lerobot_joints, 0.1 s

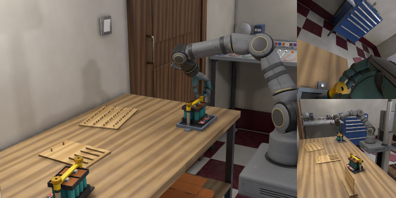R joints 42 31 48 83 -50 102 133, 452 -151 104, 0 0 -100, -57 -82 0, 19, tips 13 24 104, 20 55 105, 5 55 104. Torso joints 423. Base. Camera -134 1259 573, 49 -82 -30, -86 -51 -3
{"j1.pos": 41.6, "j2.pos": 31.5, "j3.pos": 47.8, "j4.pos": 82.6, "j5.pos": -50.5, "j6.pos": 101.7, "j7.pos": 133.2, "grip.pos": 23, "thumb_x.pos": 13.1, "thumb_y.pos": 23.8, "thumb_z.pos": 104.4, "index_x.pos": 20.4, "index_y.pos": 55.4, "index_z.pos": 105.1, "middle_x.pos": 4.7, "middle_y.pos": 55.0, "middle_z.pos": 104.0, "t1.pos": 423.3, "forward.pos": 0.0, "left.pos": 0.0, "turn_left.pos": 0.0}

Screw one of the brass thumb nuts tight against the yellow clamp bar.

{"j1.pos": 41.4, "j2.pos": 31.7, "j3.pos": 47.6, "j4.pos": 82.1, "j5.pos": -50.5, "j6.pos": 102.3, "j7.pos": 133.4, "grip.pos": 5, "thumb_x.pos": 15.0, "thumb_y.pos": 33.9, "thumb_z.pos": 101.4, "index_x.pos": 19.2, "index_y.pos": 49.6, "index_z.pos": 103.1, "middle_x.pos": 4.7, "middle_y.pos": 51.5, "middle_z.pos": 102.7, "t1.pos": 423.4, "forward.pos": 0.1, "left.pos": 0.0, "turn_left.pos": 0.0}
